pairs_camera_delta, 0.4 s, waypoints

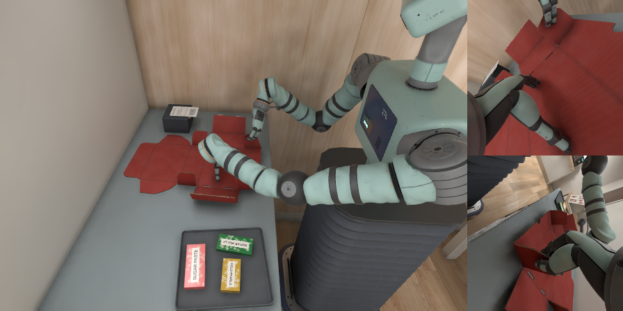R 66 -70 1081, -38 67 64, -11 66 -75, 0, tips 14 32 104, 18 43 105, 4 43 105. L -58 49 1033, -2 76 64, 3 65 -76, 81, tips 13 22 96, 17 -104 95, 2 -106 93. Base. Camera 720, 2 -75 -66

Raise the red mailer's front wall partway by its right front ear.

R: position x=-51 y=+2 z=+9 rotation rx=-0.9 ry=+4.1 rz=-4.9 thumb thumb_x=+0 thumb_y=+12 thumb_z=-5 index index_x=-1 index_y=-8 index_z=-4 middle middle_x=+0 middle_y=-5 middle_z=-2 | L: position x=+1 y=+8 z=+6 rotation rx=-1.9 ry=+0.5 rz=-0.1 thumb thumb_x=+1 thumb_y=-8 thumb_z=+4 index index_x=+1 index_y=+7 index_z=+4 middle middle_x=+2 middle_y=+1 middle_z=+2
